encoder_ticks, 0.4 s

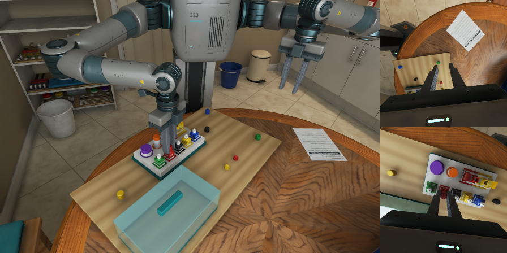R joints 79 43 -86 112 82 -90 21, 556 -211 847, 0 0 -100, -73 68 0, 20. L joints 93 48 -76 125 101 -102 28, 481 225 1010, 0 0 -100, 77 64 0, 36. Torso joints 654. Camera 1129 -252 1382, -78 15 -61, 17 99 3
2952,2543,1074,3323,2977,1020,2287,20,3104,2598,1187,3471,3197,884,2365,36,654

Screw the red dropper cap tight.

2919,2537,1117,3322,2961,989,3020,10,3104,2598,1186,3471,3197,884,2365,36,655
